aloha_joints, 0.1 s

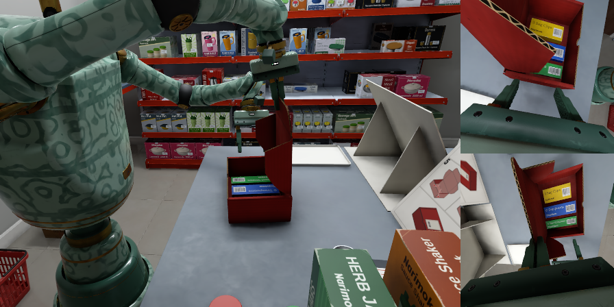R joints 120 -3 -114 61 -92 91 -59, 565 24 1113, 17 0 -98, -98 1 -17, 2. L joints 53 34 -44 91 111 -104 -18, 507 141 941, -1 -52 -86, -100 0 1, 70. Torso joints 350. Base. Camera 428 -683 1301, 1 91 -41, 100 -2 -3
[0.929, 0.600, -0.776, 1.590, 1.945, -1.808, -0.310, 0.64, 2.097, -0.046, -1.990, 1.065, -1.614, 1.588, -1.024, 0.02, 0.350, 0.000, 0.000, 0.000]

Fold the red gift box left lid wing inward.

[0.913, 0.590, -0.775, 1.578, 1.920, -1.792, -0.329, 0.64, 2.097, -0.039, -1.988, 1.086, -1.624, 1.565, -0.998, 0.00, 0.350, 0.000, 0.000, 0.000]
